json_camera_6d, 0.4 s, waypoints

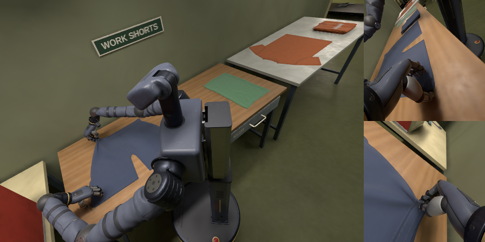R -615 137 1203, 16 70 69, -84 47 -29, 0, tips 16 35 125, 22 50 126, 4 50 126, -12 47 122, -28 49 110. L -470 434 909, 19 68 71, -70 60 -39, 60, tips 15 -10 125, 21 -84 126, 4 -85 126, -13 -85 121, -28 -87 109. Base. Camera 1013, -16 -71 -69
{"right": {"position": [-0.615, 0.137, 1.203], "rotation": [0.524, 0.535, -0.663, -0.837, 0.466, -0.286], "gripper": 0.000, "thumb": [0.016, 0.035, 0.125], "index": [0.022, 0.050, 0.126], "middle": [0.004, 0.050, 0.126], "ring": [-0.012, 0.047, 0.122], "little": [-0.028, 0.049, 0.110]}, "left": {"position": [-0.470, 0.434, 0.909], "rotation": [0.690, 0.422, -0.588, -0.699, 0.599, -0.390], "gripper": 0.060, "thumb": [0.015, -0.010, 0.125], "index": [0.021, -0.084, 0.126], "middle": [0.004, -0.085, 0.126], "ring": [-0.013, -0.085, 0.121], "little": [-0.028, -0.087, 0.109]}, "base": [0.000, 0.000, 0.000]}

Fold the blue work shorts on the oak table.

{"right": {"position": [-0.616, 0.136, 1.203], "rotation": [0.524, 0.535, -0.663, -0.837, 0.467, -0.286], "gripper": 0.000, "thumb": [0.022, 0.079, 0.099], "index": [0.017, 0.023, 0.111], "middle": [0.005, 0.037, 0.118], "ring": [-0.012, 0.047, 0.122], "little": [-0.028, 0.049, 0.110]}, "left": {"position": [-0.469, 0.437, 0.911], "rotation": [0.696, 0.417, -0.584, -0.695, 0.595, -0.403], "gripper": 0.061, "thumb": [0.015, -0.010, 0.125], "index": [0.021, -0.084, 0.126], "middle": [0.003, -0.085, 0.125], "ring": [-0.013, -0.084, 0.122], "little": [-0.028, -0.087, 0.109]}, "base": [0.000, 0.000, 0.000]}
